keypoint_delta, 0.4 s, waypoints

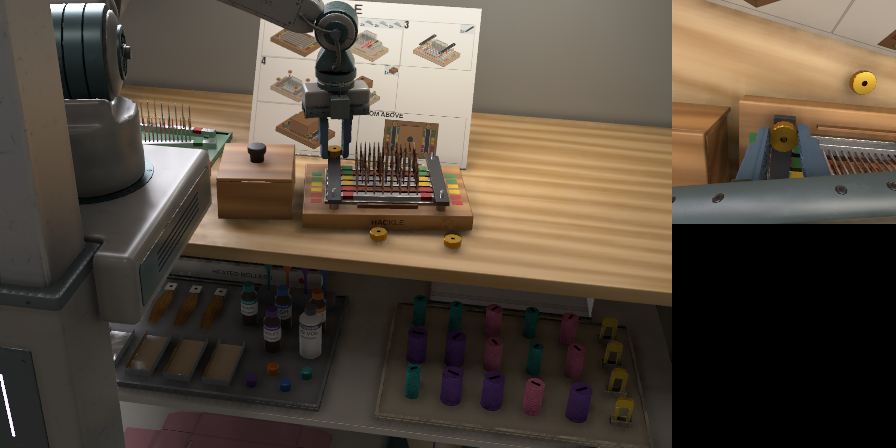R 10 649 1409, 0 100 0, 98 0 18, 26. Base. Camera 716, 1 49 87, 100 -2 0

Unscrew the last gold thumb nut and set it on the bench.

R498500502536500489461500509 B500500500
